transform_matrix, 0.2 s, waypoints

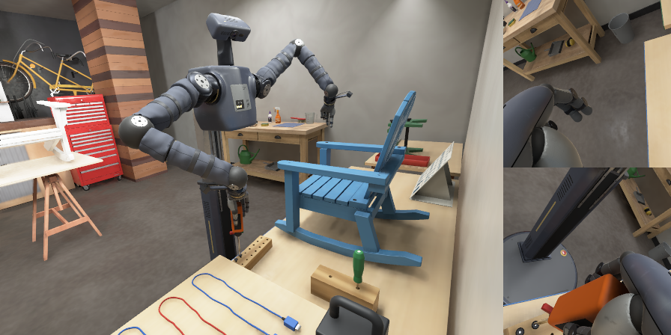R 266 -289 215, 2 3 -100, -67 74 1, 36, tips 21 21 124, 20 72 125, 4 72 126, -13 61 120, -28 67 109. L 336 581 434, 0 0 -100, 44 -90 0, 73, tips 15 -3 125, 24 -91 126, 6 -91 125, -10 -40 66, -22 -40 59. Base. Camera 802 -913 664, -56 77 -30, 82 56 -7
right matrix: -0.741 -0.671 0.022 0.266 -0.671 0.741 0.030 -0.289 -0.036 0.008 -0.999 0.215; gripper: 0.036; thumb: 0.021 0.021 0.124; index: 0.020 0.072 0.125; middle: 0.004 0.072 0.126; ring: -0.013 0.061 0.120; little: -0.028 0.067 0.109
left matrix: 0.898 0.440 0.001 0.336 0.440 -0.898 -0.002 0.581 0.000 0.002 -1.000 0.434; gripper: 0.073; thumb: 0.015 -0.003 0.125; index: 0.024 -0.091 0.126; middle: 0.006 -0.091 0.125; ring: -0.010 -0.040 0.066; little: -0.022 -0.040 0.059
base: 0.000 0.000 0.000

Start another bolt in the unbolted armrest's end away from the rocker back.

right matrix: -0.741 -0.671 0.022 0.265 -0.671 0.741 0.029 -0.290 -0.036 0.007 -0.999 0.210; gripper: 0.021; thumb: 0.021 0.050 0.115; index: 0.020 0.054 0.121; middle: 0.005 0.061 0.122; ring: -0.012 0.060 0.120; little: -0.027 0.067 0.109
left matrix: 0.894 0.447 0.000 0.336 0.447 -0.894 -0.001 0.581 -0.001 0.001 -1.000 0.433; gripper: 0.074; thumb: 0.015 -0.002 0.125; middle: 0.007 -0.091 0.125; ring: -0.010 -0.040 0.065; little: -0.021 -0.039 0.059
